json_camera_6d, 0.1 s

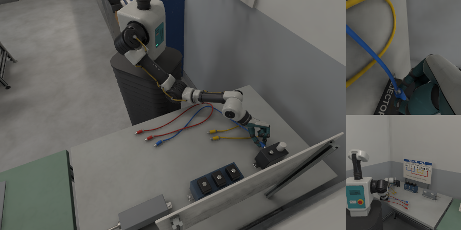R 405 129 880, 28 96 8, 94 -29 18, 4, tips 13 32 124, 16 59 126, 7 45 63, -10 43 56, -22 42 51. Base. Camera 1700, -3 -60 -80
{"arm": {"position": [0.405, 0.129, 0.880], "rotation": [-0.198, -0.020, 0.980, 0.938, -0.293, 0.184], "gripper": 0.004, "thumb": [0.013, 0.032, 0.124], "index": [0.016, 0.059, 0.126], "middle": [0.007, 0.045, 0.063], "ring": [-0.010, 0.043, 0.056], "little": [-0.022, 0.042, 0.051]}, "base": [0.000, 0.000, 0.000]}

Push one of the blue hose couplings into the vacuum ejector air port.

{"arm": {"position": [0.407, 0.131, 0.877], "rotation": [-0.211, -0.046, 0.977, 0.938, -0.290, 0.189], "gripper": 0.000, "thumb": [0.015, 0.040, 0.122], "index": [0.017, 0.051, 0.123], "middle": [0.007, 0.045, 0.063], "ring": [-0.011, 0.042, 0.057], "little": [-0.021, 0.041, 0.052]}, "base": [0.000, 0.000, 0.000]}
